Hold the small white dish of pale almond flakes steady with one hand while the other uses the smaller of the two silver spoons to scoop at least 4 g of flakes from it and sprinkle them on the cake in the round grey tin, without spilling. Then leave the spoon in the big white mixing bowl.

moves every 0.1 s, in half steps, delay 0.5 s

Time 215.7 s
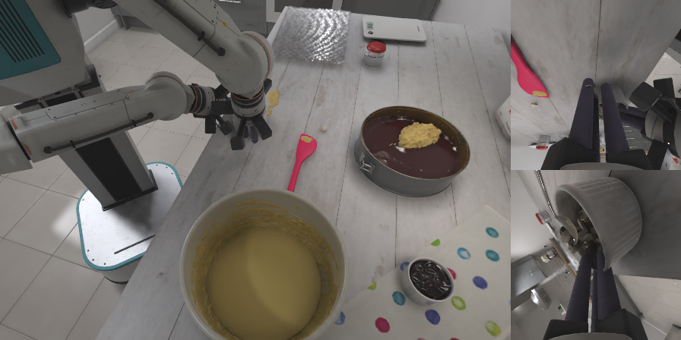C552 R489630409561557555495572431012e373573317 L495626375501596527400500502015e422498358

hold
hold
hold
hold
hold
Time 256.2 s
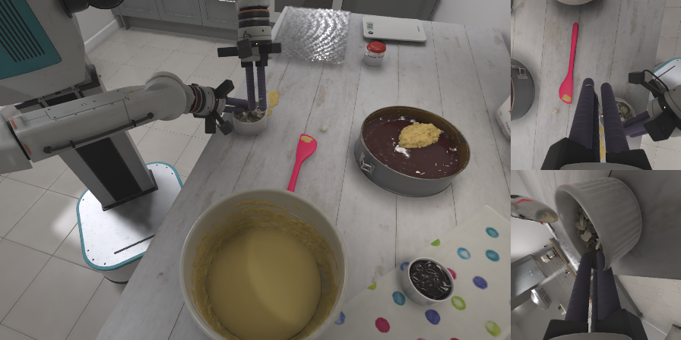C552 R489630409561557555495572431012e373574316 L499605375504586449400503496015e446468426

L496510500494500499500e527514493
L496510498496500500500e524512487
L498510498e521512496
L498512498e521514512
L498510500502500498500
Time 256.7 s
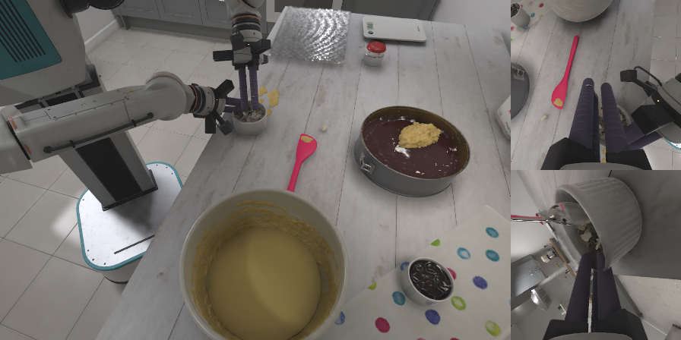C552 R489630409561557555495572431012e373574316 L496608379505571429400502494015e454472432

L498508502506500499500
L498506502510500501500
L500506504512498501500
L499508506514500500500
L499508506514500500500
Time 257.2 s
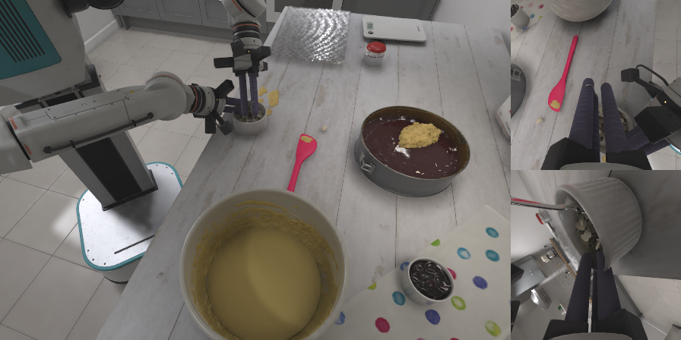C552 R489630409561557555495572431012e373574316 L496612378506569428400502494015e460475432

L499508506514500502500
L499510506516500502500
L500512504518500500500
L500514502518500500500
L500516502520500502500
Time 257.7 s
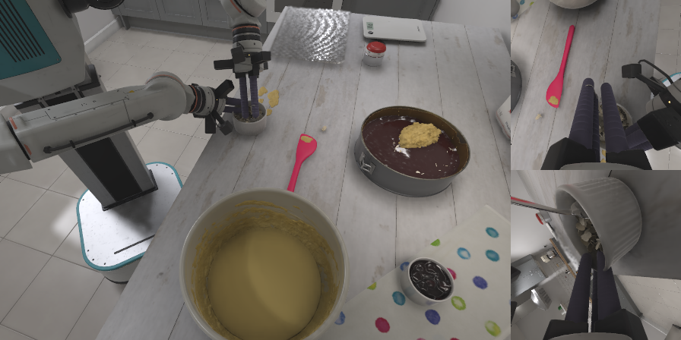C552 R489630409561557555495572431012e373574316 L496614379506576436400502494015e458474426

L498516502522500502500
L498516500522500501500
L500516500520500500500
L500516502520500500500e478520427
L498516502522500501500e476524425
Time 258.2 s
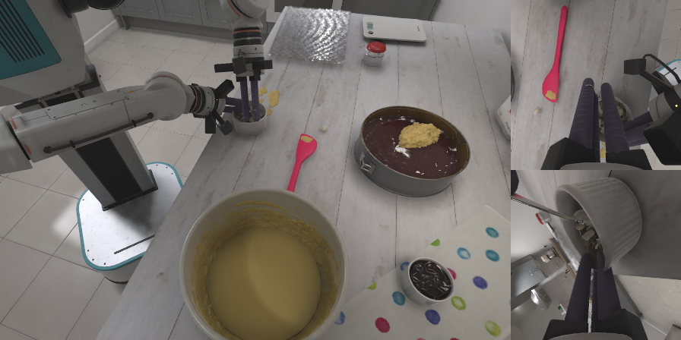C552 R489630409561557555495572431012e373574316 L497618380505586449400502494015e453473414

L498514500522500501500e474524429
L498508496520500500500e471526432
L499504494520500500500e464530429
L499502492522500502500
L497502492524500503500
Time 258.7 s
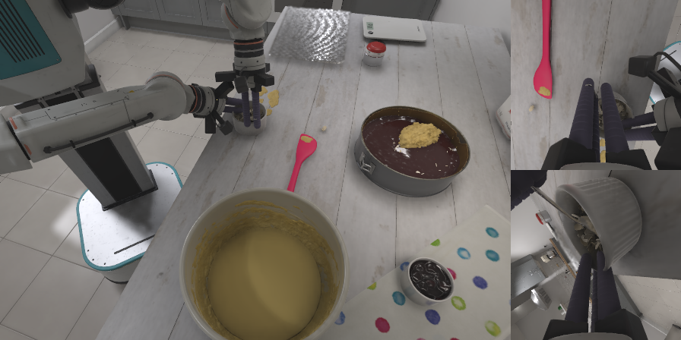C552 R489630409561557555495572431012e373574316 L497622380503595468400502495015e447476396

L499502490524500501500
L497502490526500501500
L497502492530500501500e464546446
L497504494534500502500e475544455
L496504496536500502500e482544460
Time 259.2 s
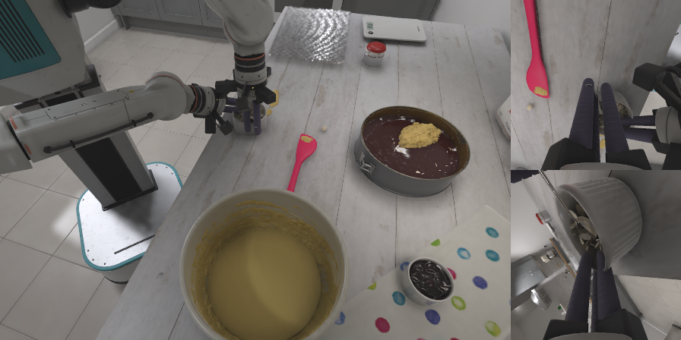C552 R489630409561557555495572431012e373573316 L497625378502599488400501495015e437483377

L496504498530500501500
L498502500522500501500e495532475
L498500500512500501500
L498500502504500500500
L498498502
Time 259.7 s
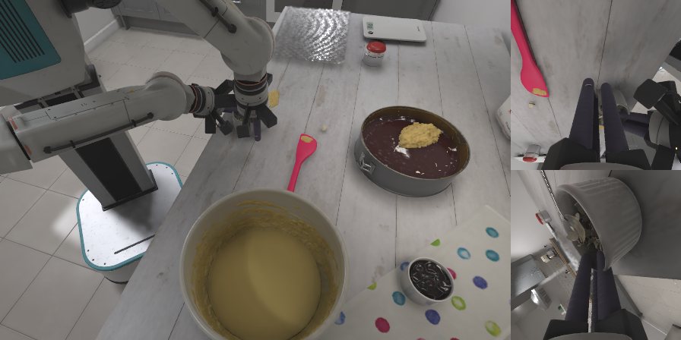C552 R489630409561557555495572431012e373574316 L497626376500599517400501495015e426494362

hold
hold
L498498500
hold
L500498498
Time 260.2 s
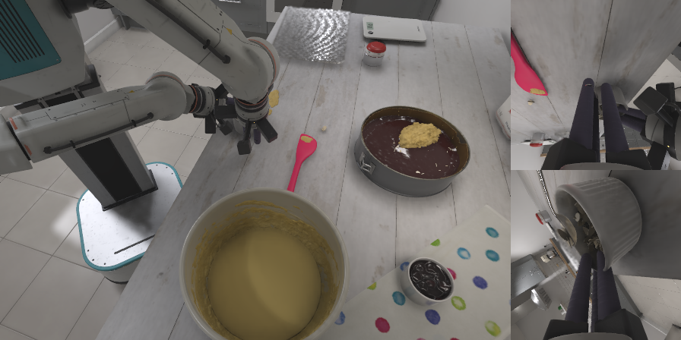C552 R489630409561557555495572431012e373574316 L497627375499595531400501496015e424500357

hold
hold
hold
L498498502
hold
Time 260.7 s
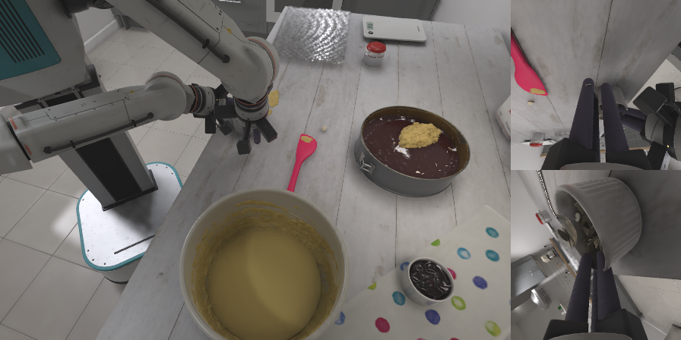C552 R489630409561557555495572431012e373574316 L497627375500595531400501496015e423500357

hold
hold
hold
hold
hold
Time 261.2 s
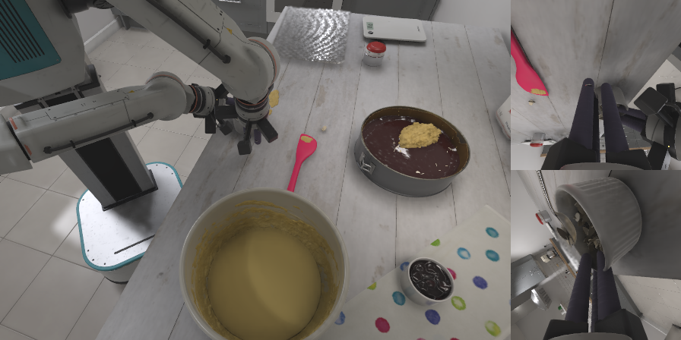C552 R489630409561557555495572431012e373574316 L497627375500595530400501496015e424500357

hold
hold
hold
hold
hold
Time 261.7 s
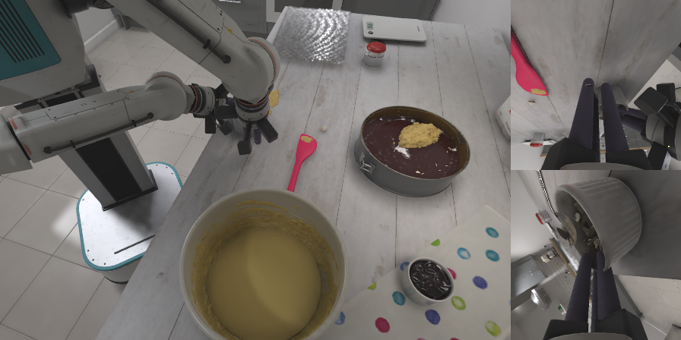C552 R489630409561557555495572431012e373574316 L497627375500595530400501496015e424500357

hold
hold
hold
hold
hold
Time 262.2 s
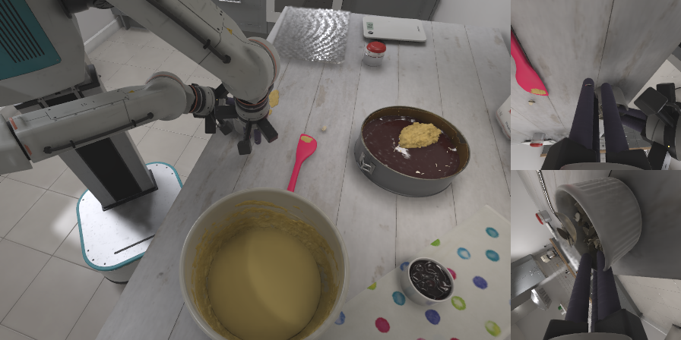C552 R489630409561557555495572431012e373574316 L497627375500595530400501496015e424500357

hold
hold
hold
hold
hold
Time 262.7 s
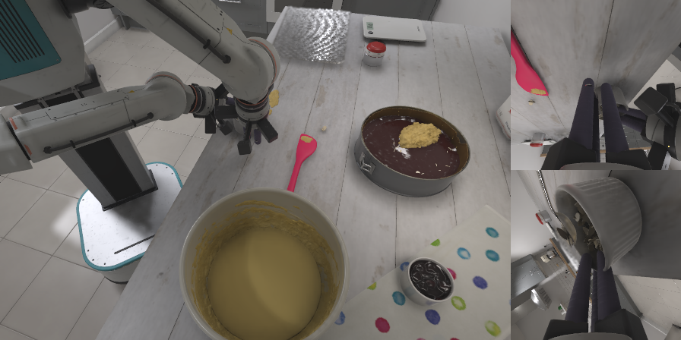C552 R489630409561557555495572431012e373574316 L497627375500595530400501496015e424500357

hold
hold
hold
hold
hold
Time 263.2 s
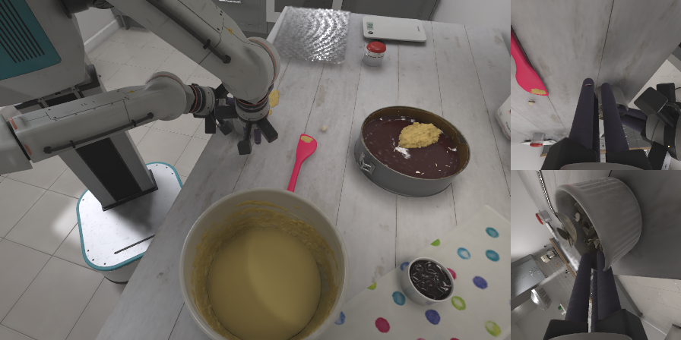C552 R489630409561557555495572431012e373574316 L497627375500595530400501496015e424500357

hold
hold
hold
hold
hold
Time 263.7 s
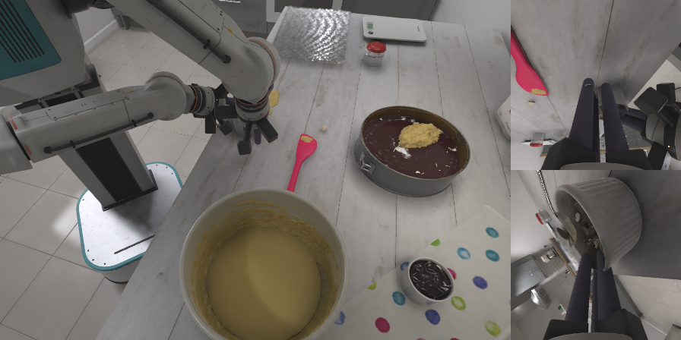C552 R489630409561557555495572431012e373574316 L497627375500595530400501496015e424500357

hold
hold
hold
hold
hold
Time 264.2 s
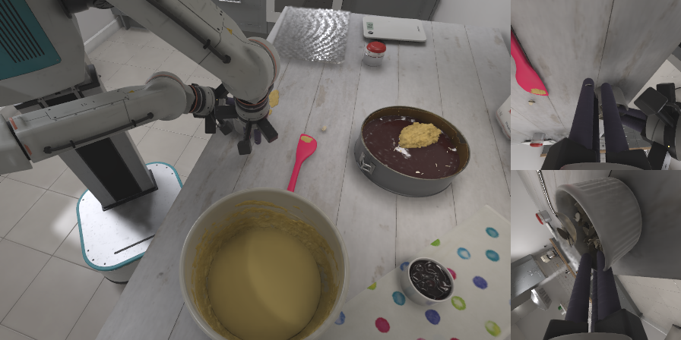C552 R489630409561557555495572431012e373574316 L497627375500595530400501496015e424500357

hold
hold
hold
hold
hold
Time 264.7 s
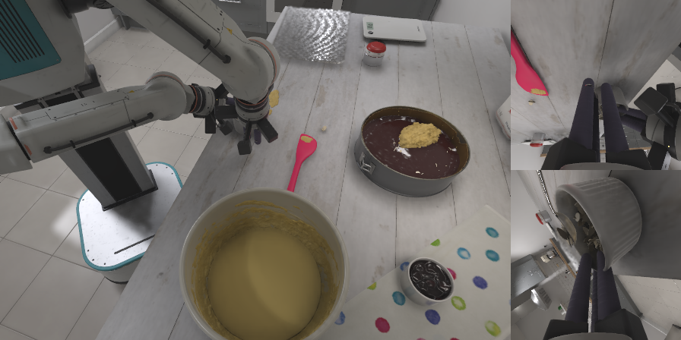C552 R489630409561557555495572431012e373574316 L497627375500595530400501496015e424500357

hold
hold
hold
hold
hold
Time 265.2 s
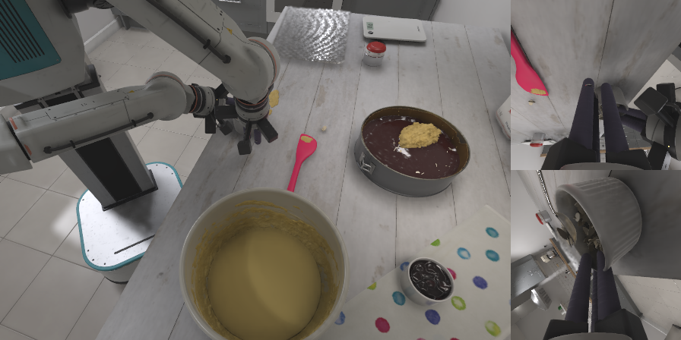C552 R489630409561557555495572431012e373574316 L497627375500595530400501496015e424500357

hold
L498494502502500500500
L500488504506500501500e508498503
L501482506508500501500e507496505
L505476507510502501500e506498503
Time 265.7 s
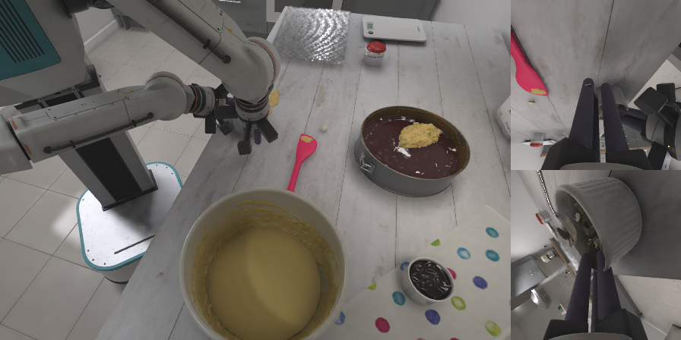C552 R489630409561557555495572431012e373574316 L497627375500595530400501496015e424500357

L514474502510504501500e512498503
L525476495510506501500e525496507
L540480488508510501500e541494513
L551486480506514501500e545502511
L559490473502516498500
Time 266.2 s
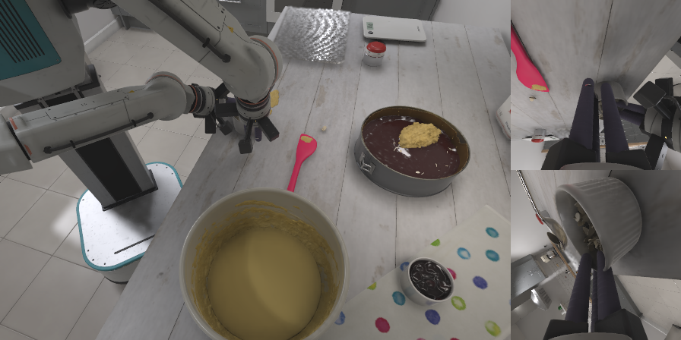C552 R489630409561557555495572431012e373574316 L497624376499594535400501496015e424499357

L566492467500516498500
L568492466500516500500
L566492467498516498500
L566492469498518498500
L566492467500518498500
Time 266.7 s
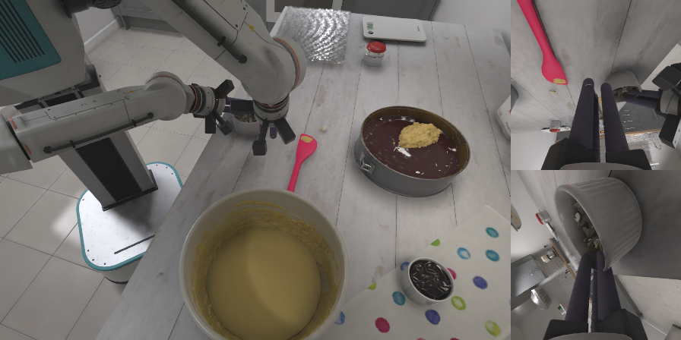C552 R489630409561557555495572431012e373573316 L508619372502591541400499505015e431497360

L568492468500516498500e543534497
L568492468498516500500e542536499
L566494469498518500500e546536503
L566494471500518498500
L568492470500518498500
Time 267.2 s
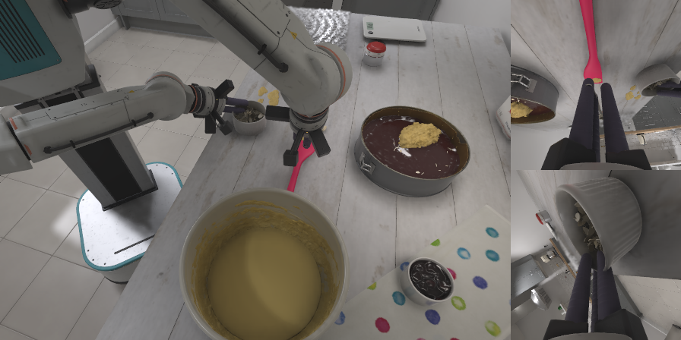C552 R489630409561557555495572431012e373574316 L527618363508591540402500521015e443503361

L568492470498516498500
L568492471498516498500
L566492471498518498500
L563492473496516496500
L559492475493514493500
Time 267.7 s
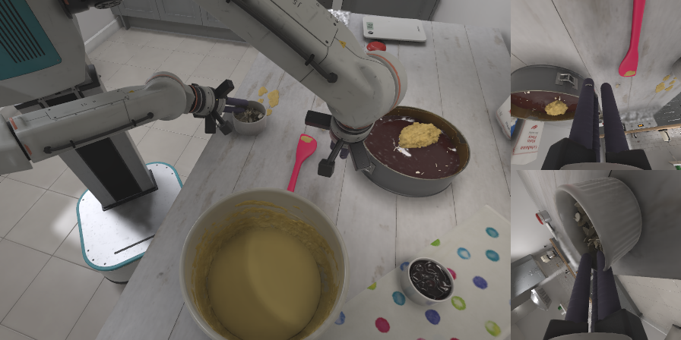C552 R489630409561557555495572431012e373573316 L547616354514591539407499536015e455511362

L545490479483512488500
L532488484476508481500
L517484488470506476500
L505484493469504474500e464446498
L500484496469500474500
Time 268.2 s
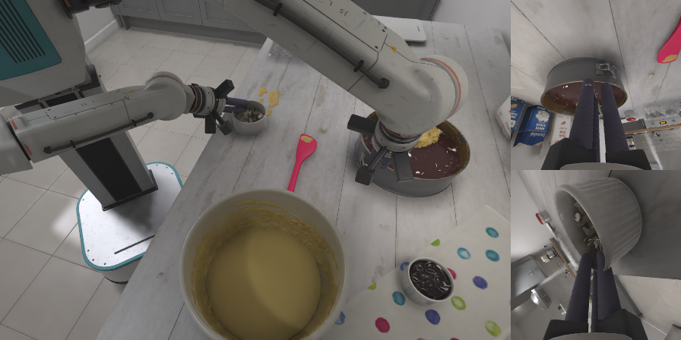C552 R489630409561557555495572431012e373573316 L566615346521591535413501550015e468522365

L500484498469500474500
L500486498467500476500
L498486500467500476500
L498486502468500476500
L498486500468500476500
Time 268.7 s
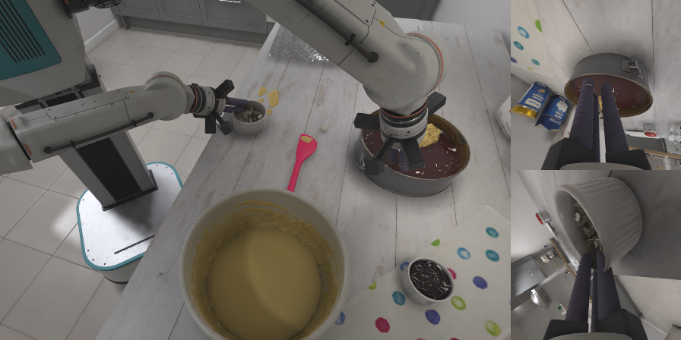C552 R489630409561557555495572431012e373573316 L573612342540591511419530551015e465513367

L498486500468500476500
L498488502471500475500
L498488504471500475500
L496488504469500474500e544502559
L496488502467502474500e538512539
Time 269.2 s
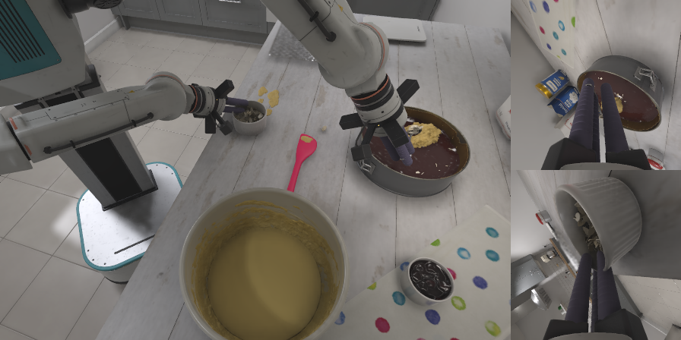C552 R489630409561557555495572431012e373574316 L573609342560579485430560537015e461499375

L496490502467502474500e537522526
L496488504465500476500e541530527
L495486507461498475500e544538523
L499482510460494483500e541534525
L503478510458492495500
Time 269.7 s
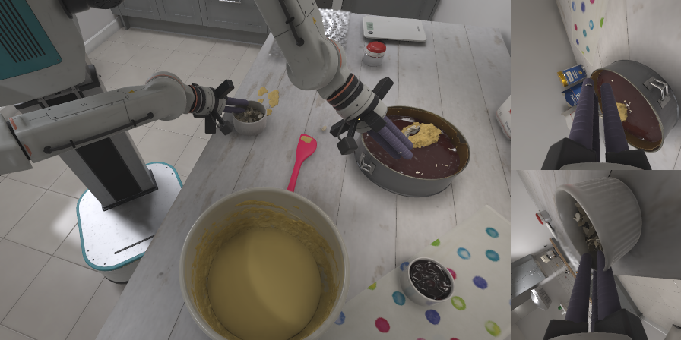C552 R489630409561557555495572431012e373574316 L573607342575556465446583516015e470493393

L509470513458490511500
L514466516461486528500
L520464518463486538500
L524464521463486544500e514494606
L524470521467488545500e511500600
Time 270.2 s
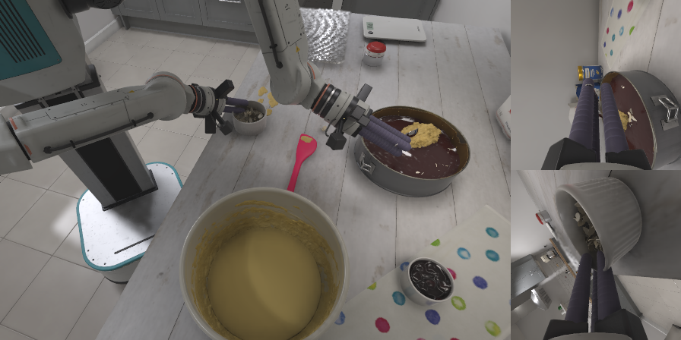C552 R489630409561557555495572431012e373573316 L572603343584527453462591484015e479499400

L522476517473492543500
L517482508488500539500
L508490499504510535500
L499496490515520530500
L492500483526526523500
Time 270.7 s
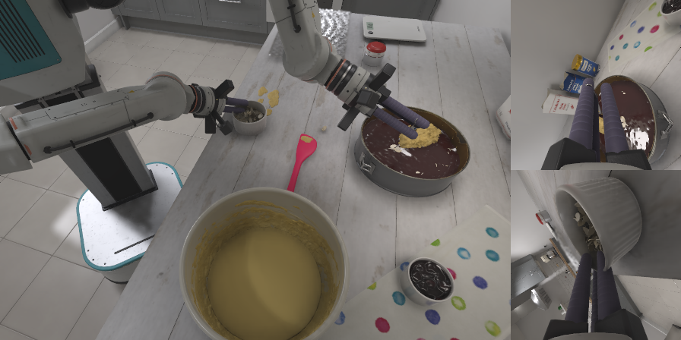C552 R489630409561557555495572431012e373573316 L578595348581535454443563448015e484497423

L486504482532532520500
L482506480534534518500
L482508484534534518500
L480508484534534518500
L480508486534534518500
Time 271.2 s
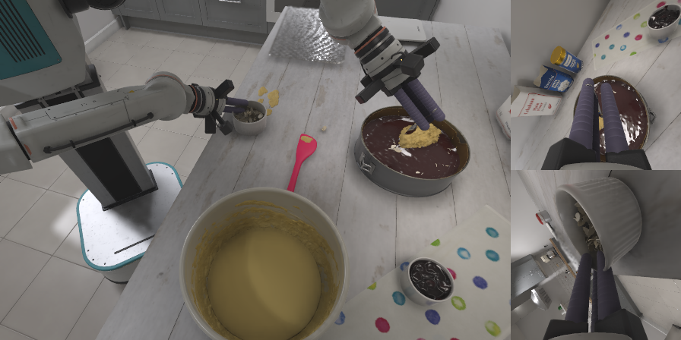C552 R489630409561557555495572431012e373574316 L581593348562559449422540452015e483495433

L477510489534534518500
L477508491534536516500
L475508493534536516500
L474508495534534518500
L474508497534532518500
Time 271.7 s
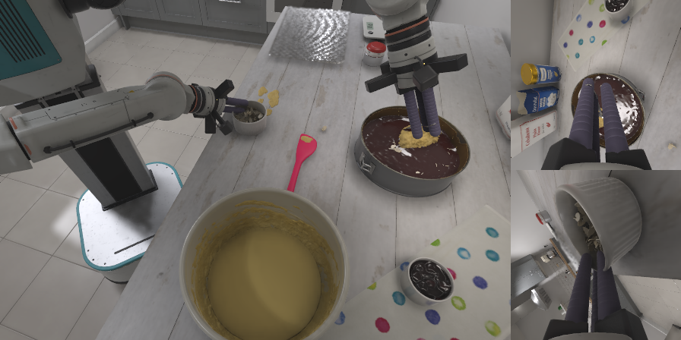C552 R489630409561557555495572431012e373573316 L577595343535583456407535492015e482495420

L476506499532530516500
L480504500525524511500
L486502502515516508500
L490500503507508505500
hold
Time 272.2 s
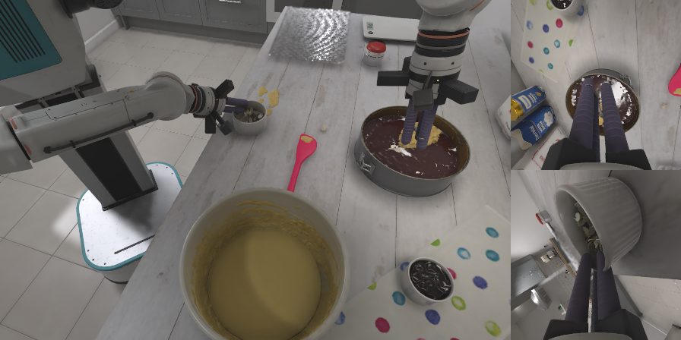C552 R489630409561557555495572431012e373573316 L572598340509597479406515532015e486505407

hold
hold
hold
hold
L496496504
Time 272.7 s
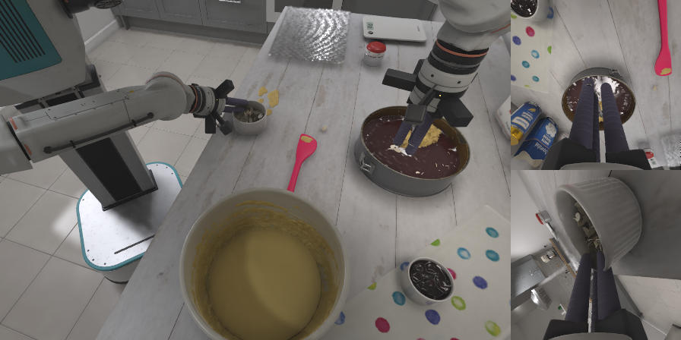C552 R489630409561557555495572431012e373573316 L568600340498600495412501548015e488516397

hold
L496496502
hold
hold
hold
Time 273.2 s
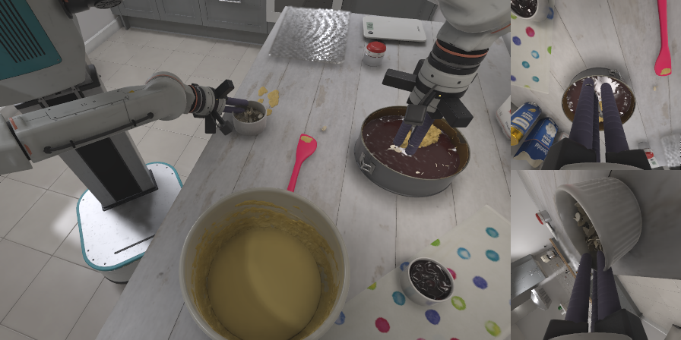C552 R489630409561557555495572431012e373573316 L568599340498600495412501548015e488516396

hold
hold
hold
hold
hold
